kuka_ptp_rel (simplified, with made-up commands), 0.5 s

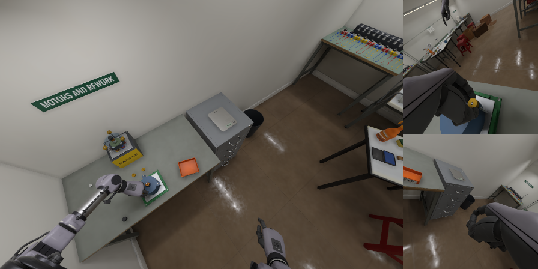R joints -44 -7 134 -1 -53 -7, 231 -250 246, 0 0 -100, 100 0 0, 0, tips 32 78 94, 26 110 121, 5 41 64, -11 37 59, -27 36 54. L joints -24 38 89 79 -64 -96, 219 401 104, -1 1 -100, -21 98 1, 17, tips 14 -30 124, 22 -62 125, 5 -63 125, -11 -40 60, -27 -37 55. Torso joints 702. Base. Camera 223 21 1019, 47 16 -87, 31 -95 0

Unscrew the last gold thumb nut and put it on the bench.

R: PTP_REL {A1 -0.01, A2 -0.15, A3 0.00, A4 -0.01, A5 0.00, A6 -0.13}
L: PTP_REL {A1 -12.96, A2 -7.30, A3 9.36, A4 -31.46, A5 33.53, A6 61.39}
L: GRIP(2.4)
L: SET_ring({ring_x 0.0, ring_y -1.0, ring_z -1.6})
L: SET_little({little_x 0.0, little_y -1.0, little_z -1.1})
